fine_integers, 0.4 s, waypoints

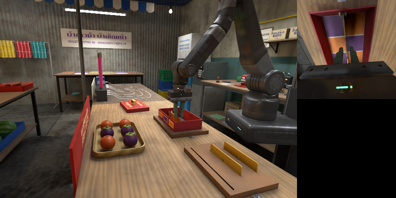R 470 55 57, 0 0 -100, 94 34 0, 20. Base. Camera 569 815 316, 6 -97 -24, -100 -7 1
46997,5471,5690,-17988,-25733,-70,1976,0,0,0

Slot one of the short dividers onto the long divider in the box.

44832,11571,10781,-17988,-25742,-89,1976,-14,11,0
